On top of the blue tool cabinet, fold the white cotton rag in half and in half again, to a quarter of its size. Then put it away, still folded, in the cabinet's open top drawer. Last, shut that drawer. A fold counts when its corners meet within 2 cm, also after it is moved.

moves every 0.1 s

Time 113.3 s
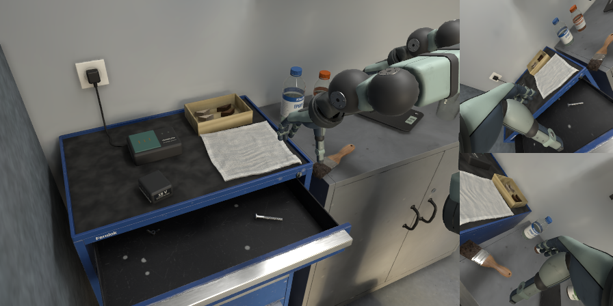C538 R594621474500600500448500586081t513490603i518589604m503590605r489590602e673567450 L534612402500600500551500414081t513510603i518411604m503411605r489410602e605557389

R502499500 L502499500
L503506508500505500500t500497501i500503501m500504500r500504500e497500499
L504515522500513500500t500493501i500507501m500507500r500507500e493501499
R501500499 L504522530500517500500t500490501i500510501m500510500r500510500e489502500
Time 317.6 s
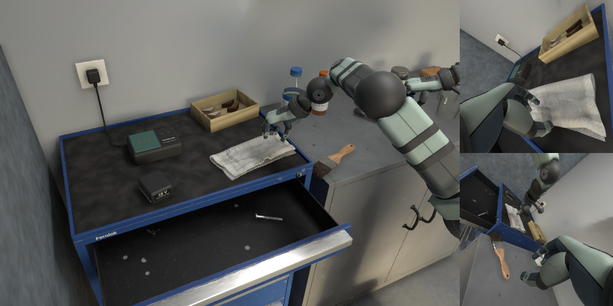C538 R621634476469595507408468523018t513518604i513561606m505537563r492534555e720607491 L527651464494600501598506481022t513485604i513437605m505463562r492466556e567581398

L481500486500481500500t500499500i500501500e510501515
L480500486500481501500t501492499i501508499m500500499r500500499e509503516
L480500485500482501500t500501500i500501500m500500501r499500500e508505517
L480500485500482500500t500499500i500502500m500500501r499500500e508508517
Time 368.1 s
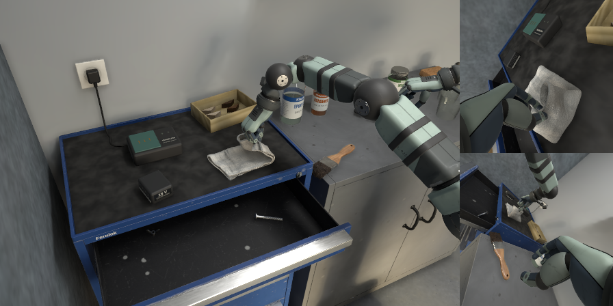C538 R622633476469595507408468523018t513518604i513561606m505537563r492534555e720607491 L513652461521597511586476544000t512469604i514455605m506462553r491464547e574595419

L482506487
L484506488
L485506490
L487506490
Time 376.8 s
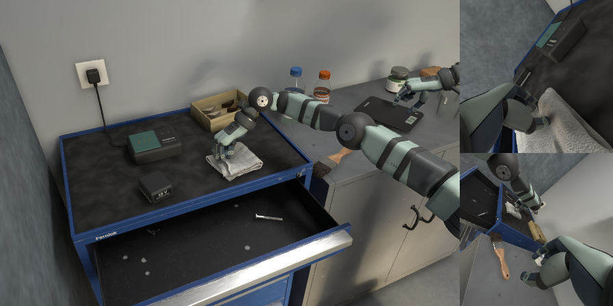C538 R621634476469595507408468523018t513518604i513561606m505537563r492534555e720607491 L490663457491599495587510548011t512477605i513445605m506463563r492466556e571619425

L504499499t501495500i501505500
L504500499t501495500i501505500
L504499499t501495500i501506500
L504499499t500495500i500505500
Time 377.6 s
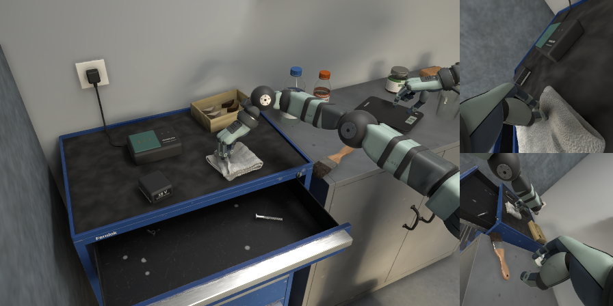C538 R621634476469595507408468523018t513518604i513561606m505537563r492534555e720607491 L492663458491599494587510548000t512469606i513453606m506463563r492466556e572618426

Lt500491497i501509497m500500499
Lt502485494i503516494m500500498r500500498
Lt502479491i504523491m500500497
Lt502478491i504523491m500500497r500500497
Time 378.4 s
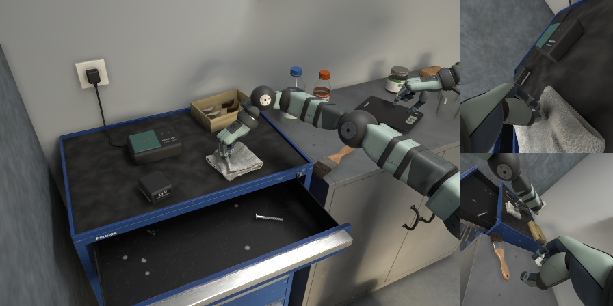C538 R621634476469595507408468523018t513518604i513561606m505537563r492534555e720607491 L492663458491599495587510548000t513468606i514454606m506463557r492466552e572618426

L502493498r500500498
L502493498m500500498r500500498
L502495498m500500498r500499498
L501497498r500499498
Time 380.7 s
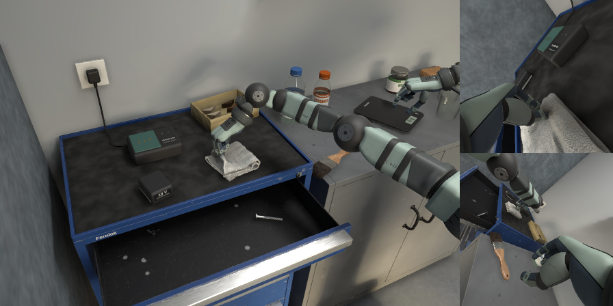C538 R621634476469595507408468523018t513518604i513561606m505537563r492534555e720607491 L488661458491599495587510548000t513468606i514454606m506462553r492464547e570620424

L500504496t500506499i499490501m500500505r500502505
L499503496t500520499i499480499m500501508r500501506
L499501496t500522499i499479499m500501507
L499500496t500516499i499484498m500501504r500501504
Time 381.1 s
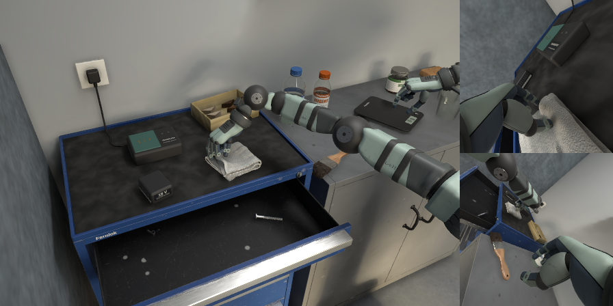C538 R621634476469595507408468523018t513518604i513561606m505537563r492534555e720607491 L487662457491599495587510548024t513486605i513435606m506463561r492465553e569621424

L499500496t500507499i500494499m500500502r500501503
L499500496t500502500
L499499496
hold
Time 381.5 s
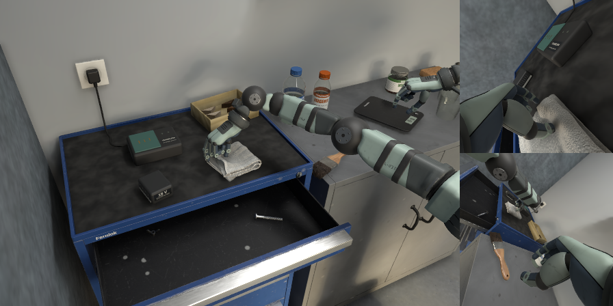C538 R621634476469595507408468523018t513518604i513561606m505537563r492534555e720607491 L486662456491599495587510548030t513490605i513432605m506463562r492466555e568621423

L500499497t500499500
L499499496
L498500496
L499499496
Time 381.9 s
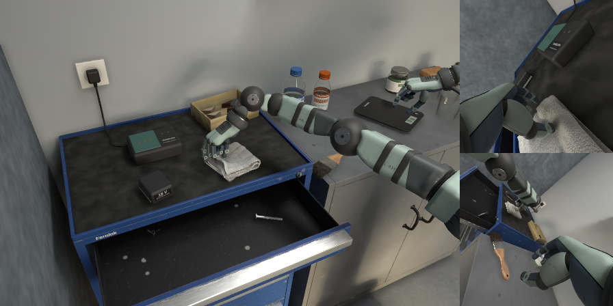C538 R621634476469595507408468523018t513518604i513561606m505537563r492534555e720607491 L485662456491599495587510548030t513490604i513432605m506463562r492466555e567622423

L499499496
L499498496
L500493496501500499500
L502487497501499498500
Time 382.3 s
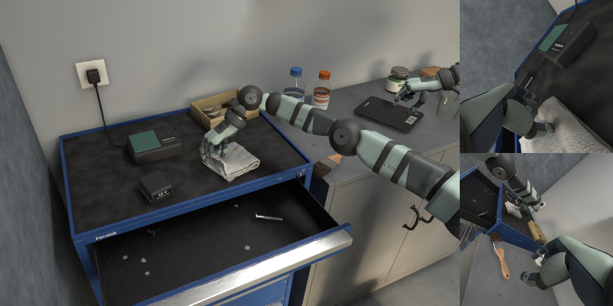C538 R621634476469595507408468523018t513518604i513561606m505537563r492534555e720607491 L484660455492600496587509549030t513490604i513432605m506463562r492466555e566621422

L506484498502499498500
L509485498502499498500
L514486498502499498500
L518488498501499497500e508489505
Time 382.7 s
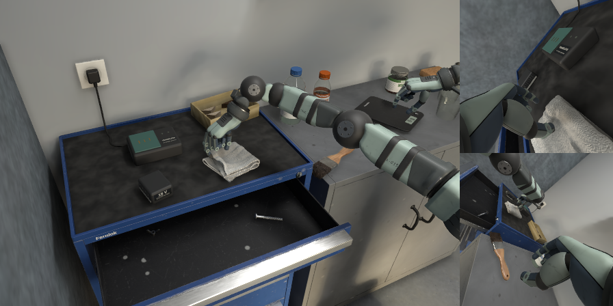C538 R621634476469595507408468523018t513518604i513561606m505537563r492534555e720607491 L487655455496600498586505550030t513490604i513432605m506463562r492466555e568616422

L521488498501499497500
L522489497502499498500
L523490497502499498500
L522490497501500498500
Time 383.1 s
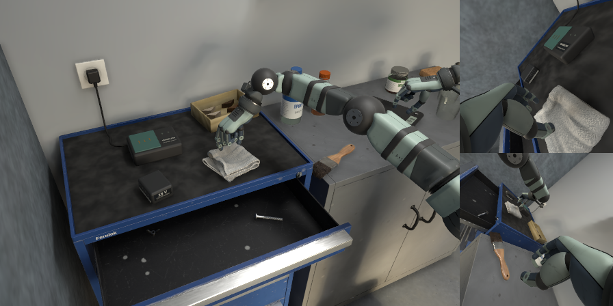C538 R621634476469595507408468523018t513518604i513561606m505537563r492534555e720607491 L496650455499600500586501552030t513490604i513432605m506463562r492466555e573607424

L514494497
L506498497
hold
hold
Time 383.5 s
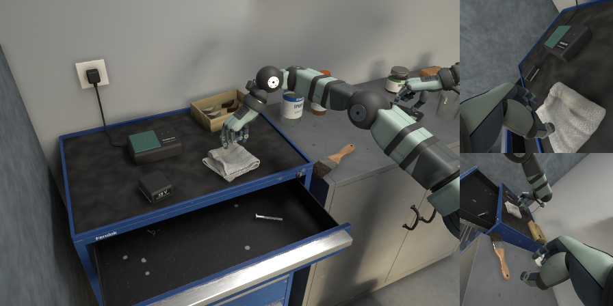C538 R621634476469595507408468523018t513518604i513561606m505537563r492534555e720607491 L499649455500600500586500551030t513490604i513432605m506463562r492466555e574603424

hold
hold
L502509499501498499500
L502518500501496498500
L502523499501496497500
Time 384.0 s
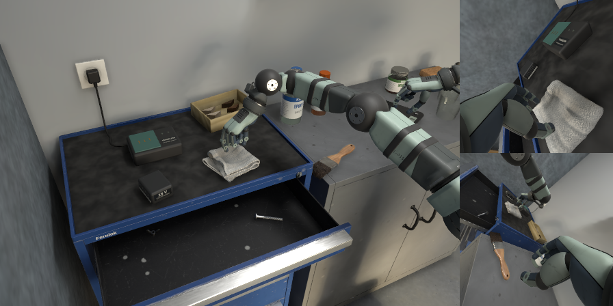C538 R622633476469595507408468523018t513518604i513561606m505537563r492534555e720607491 L499653455501600501584498554030t513490604i513432605m506463562r492466555e574606424

L502522500502496498500
L502520499502497499500
L502517499501498499500e497518503
L502515498e497517502
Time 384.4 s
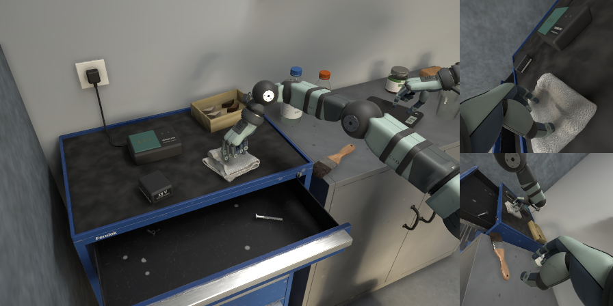C538 R621633476469595507408468523018t513518604i513561606m505537563r492534555e720607491 L499662455504600503582495558030t513490604i513432605m506463562r492466555e572612425

L501513498e498511501
L501507498
L502504498
L502503498500500499500i500500501
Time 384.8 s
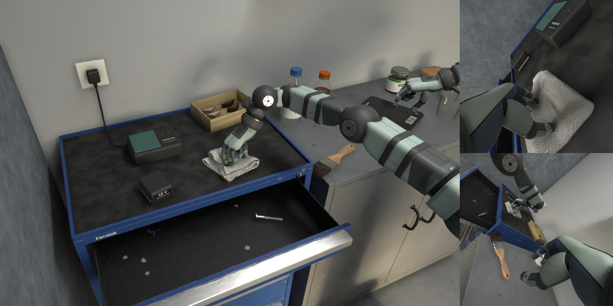C538 R622633476469595507408468523018t513518604i513561606m505537563r492534555e720607491 L499665455503600503581495558029t513489604i513432605m506463562r492466555e572614425

hold
Li499500501
Lt500498500i500502500
Lt500495500i500505500
hold
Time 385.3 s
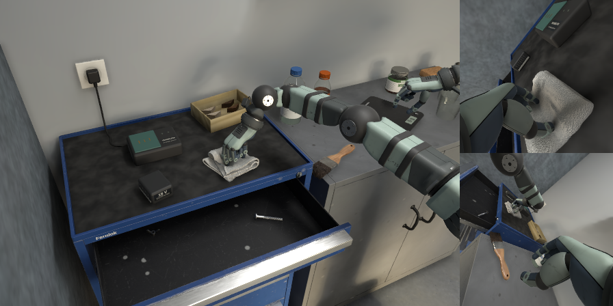C538 R622634476469595507408468523018t513518604i513561606m505537563r492534555e720607491 L499665455504600503581495558027t513488604i513433606m506463562r492466555e572614425

Lt500495500i500505500
Lt500496500i500506500
Lt500496500i500506500
Lt500496500i500507500
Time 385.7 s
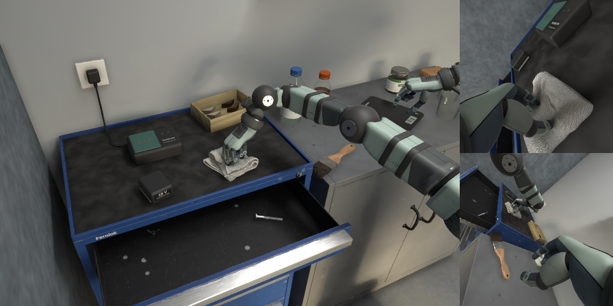C538 R622633476469595507408468523018t513518604i513561606m505537563r492534555e720607491 L499665455504600503581495558022t513484605i512437606m506463562r492466555e572614425

Lt500495500i500507500
Li501508500
Lt500495500i501508500
Lt500495500i501509500
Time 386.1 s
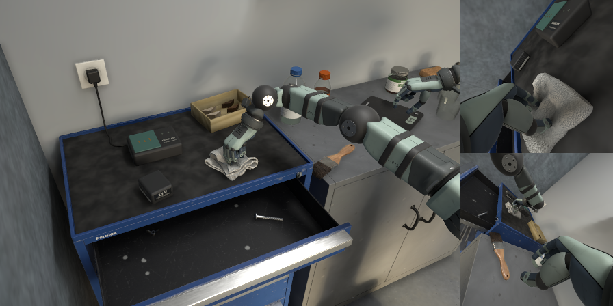C538 R622633476469595507408468523018t513518604i513561606m505537563r492534555e720607491 L499665455504600503581495558016t513482605i512442606m506463562r492466555e572614425

Lt500494500i501509499
Lt500493500i501510499
Lt500493499i501505499
Lt500490498i502511497
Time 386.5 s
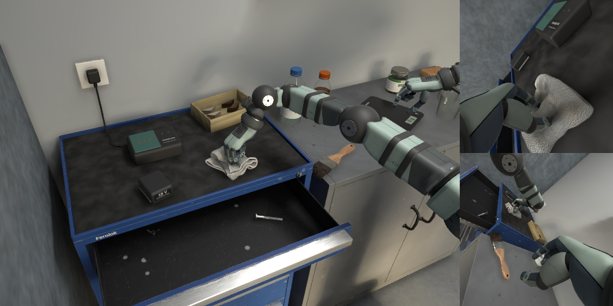C538 R622633476469595507408468523018t513518604i513561606m505537563r492534555e720607491 L499665455504600503581495558011t513479606i513448607m506463562r492466555e572614425

Lt501478493i504523491m500500498r500500498
Lt503469487i506532484m500500497
Lt503467486i506533482r500500497
Li506531482m500500497
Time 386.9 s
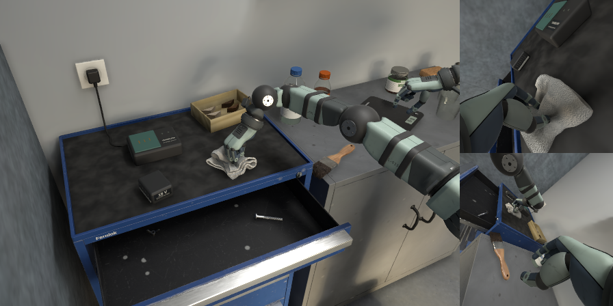C538 R622633476469595507408468523018t513518604i513561606m505537563r492534555e720607491 L499665455504600503581495558005t513475605i514453606m506463559r492466553e572614425

Lt503469486r500500498
Lt503468485i506531482m500500497r500500498
Lr500500498
Li507532482m500500497r500500498
L501502498r500500498
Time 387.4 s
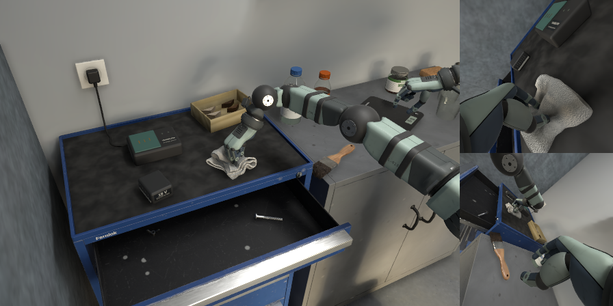C538 R622633476469595507408468523018t513518604i513561606m505537563r492534555e720607491 L499665456504600503581495558004t513475605i514453606m506463556r492466550e572614425

L502495497500500501500m500500498r500499498
L502486496499501502500t504467485i507533481m500499498
L503478495499502503500r500499499
L504474492499502505500r500499499e505475496
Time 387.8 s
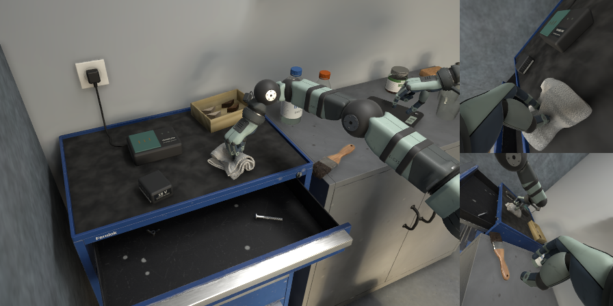C538 R621634476469595507408468523018t513518604i513561606m505537563r492534555e720607491 L499658455501600502582498557005t513475605i513453606m506462553r492465548e573610425

L504472487499502506500i507533481e505462489
L504471483499502506500r500499499e506456484
L504470481499503507500
L504473483499503507500
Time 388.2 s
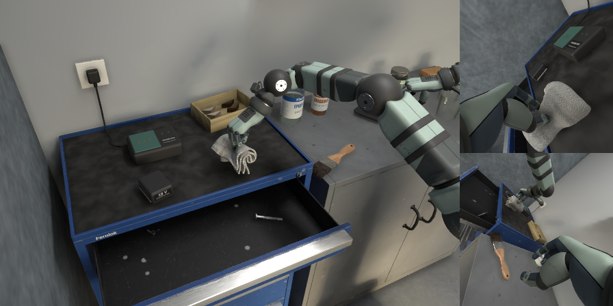C538 R621633476469595507408468523018t513518604i513561606m505537563r492534555e720607491 L500645448490600501584508553004t513474605i513453606m506462553r492464547e575591417

L503483489t503467485
hold
Li507534480
L501500499500500501500
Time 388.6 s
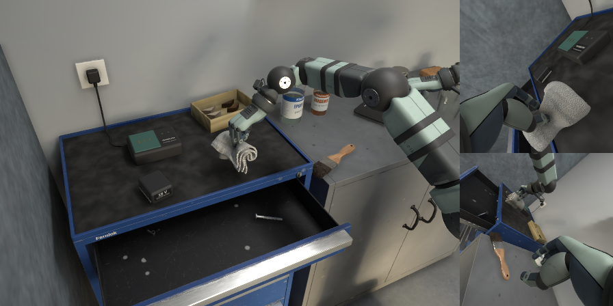C538 R621634476469595507408468523018t513518604i513561606m505537563r492534555e720607491 L501643447488599500584510553004t513474605i513453606m506462553r492464547e576586414

hold
hold
hold
hold
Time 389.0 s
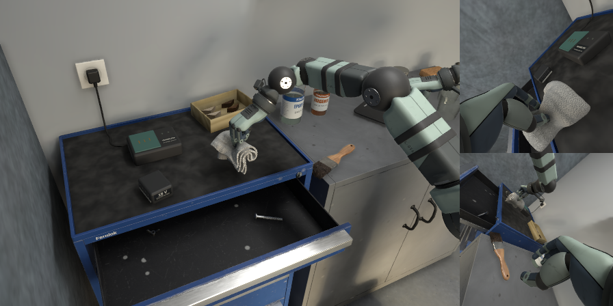C538 R621633476469595507408468523018t513518604i513561606m505537563r492534555e720607491 L501643447488599500584510553004t513474605i513453606m506462553r492464547e576586414

L500500500
hold
L500499499
hold
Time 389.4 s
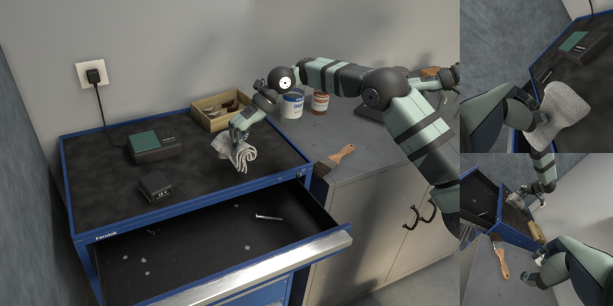C538 R621634476469595507408468523018t513518604i513561606m505537563r492534555e720607491 L500643447488599500584510553004t513474605i513453606m506462553r492464547e576586414

hold
hold
hold
hold
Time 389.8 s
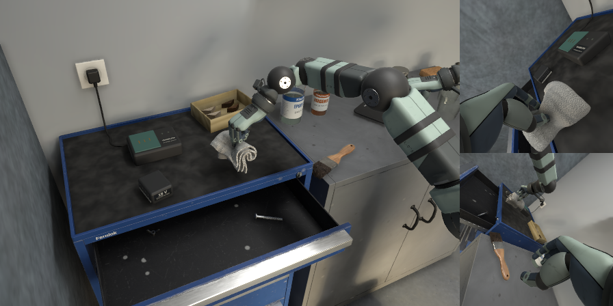C538 R621634476469595507408468523018t513518604i513561606m505537563r492534555e720607491 L500643447488599500584510553004t513474605i513453606m506462553r492464547e576586414

hold
hold
hold
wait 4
L496499480499501502500
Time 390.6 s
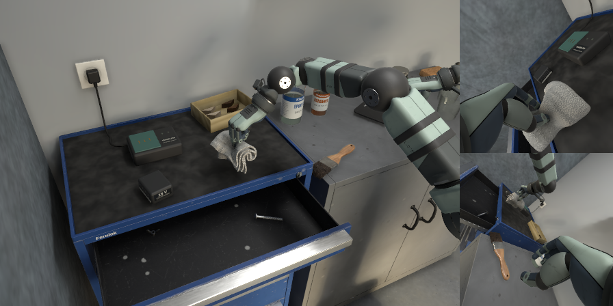C538 R621634476469595507408468523018t513518604i513561606m505537563r492534555e720607491 L500643447488599500584510553004t513474605i513453606m506462553r492464547e576586414

L491499461499502504500
L489499453500502505500
L489500454500502506500
L489500455499502506500
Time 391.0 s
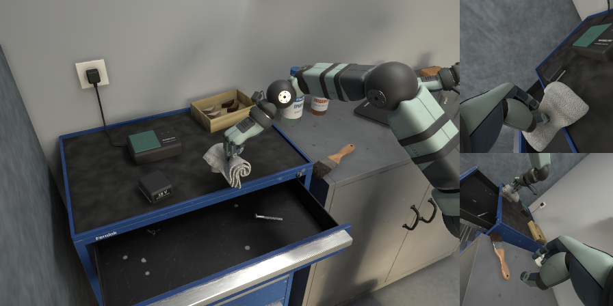C538 R621633476469595507408468523018t513518604i513561606m505537563r492534555e720607491 L495642429480598500585517550004t514474605i513453606m506462553r492464547e571576398

L489499457499502506500
L487500459499502505500
L485502458499502505500
L482505458499502506500
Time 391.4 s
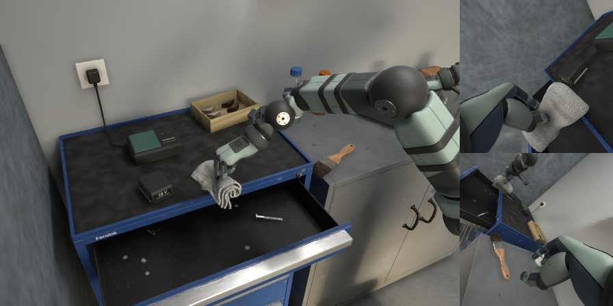C538 R621634476469595507408468523018t513518604i513561606m505537563r492534555e720607491 L489643411473596499585525547004t514473605i513452607m506462553r492464547e568572383

L480506461500502506500
L479508464500502505500
L479511466499502505500
L481516471499501504500
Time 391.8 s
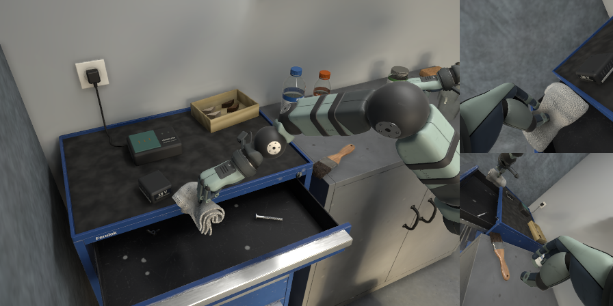C538 R621633476469595507408468523018t513518604i513561606m505537563r492534555e720607491 L479647395465594499584531544003t514473605i513452607m506462553r492464547e563574372

L484522476499501503500
L487528484
L490532490500500501500
L495533494
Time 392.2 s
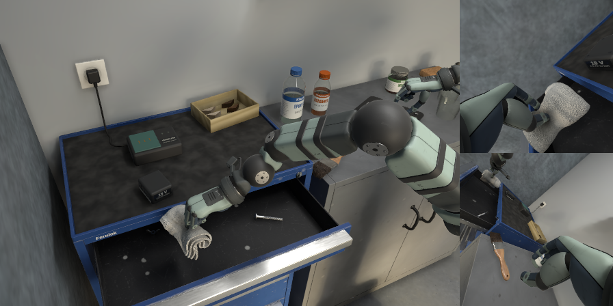C538 R621633476469595507408468523018t513518604i513561606m505537563r492534555e720607491 L473657388463593499583534544003t514473605i513452607m506462553r492464547e557581370

L500532497
L505528501
L511525504
L516520507
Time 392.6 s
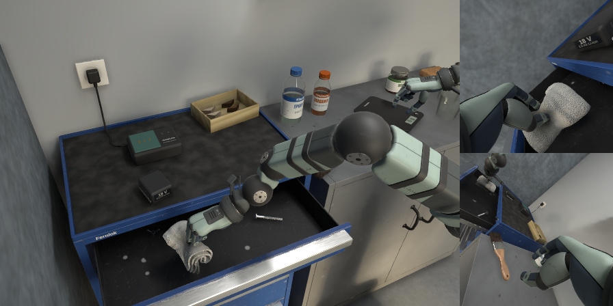C538 R621634476469595507408468523018t513518604i513561606m505537563r492534555e720607491 L474672388463593499583534544003t514473605i513452607m506462553r492464547e552588373

L518516509
L519512510
L519510510
L519508510
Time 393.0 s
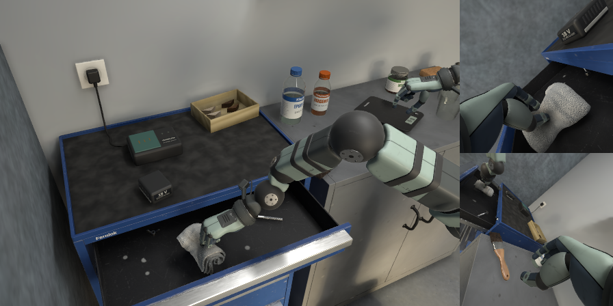C538 R621634476469595507408468523018t513518604i513561606m505537563r492534555e720607491 L481679392463593499583534544003t514473605i513452607m506462553r492464547e552590378

L519506510e500504510
L519506510501500499500
L519506509501500497500
L518505509502501496500
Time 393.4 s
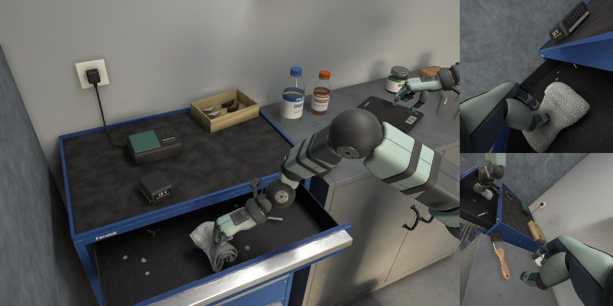C538 R621634476469595507408468523018t513518604i513561606m505537563r492534555e720607491 L489682397465594500584531544003t514473605i513452607m506462553r492464547e552590381

L517505509502501495500
L517506509503501493500
L516505509503501493500
L510503505502501496500
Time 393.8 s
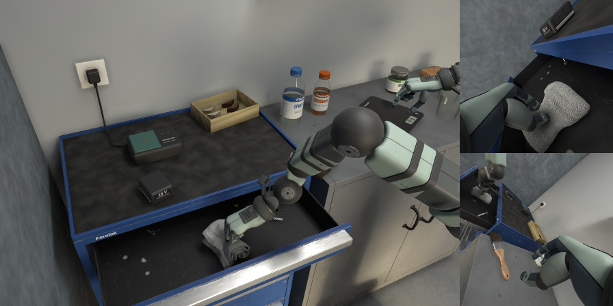C538 R621633476469595507408468523018t513518604i513561606m505537563r492534555e720607491 L496685401474596504587522544004t514473605i513453606m506462553r492464547e553589380

Li507535480
hold
Lt502467484
hold
hold
L501498500
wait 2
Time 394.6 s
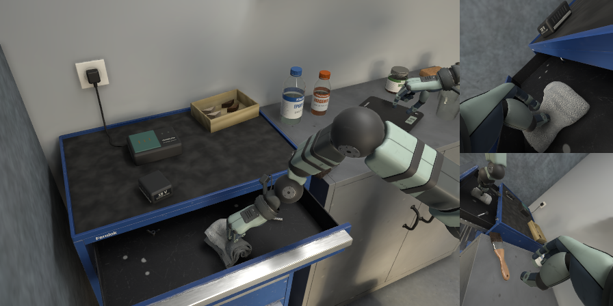C538 R621634476469595507408468523018t513518604i513561606m505537563r492534555e720607491 L497685402475597505588521543004t514474605i513453606m506462553r492464547e553589380

hold
L504501501503501494500
L507504503505502489500
L507506503506502487500
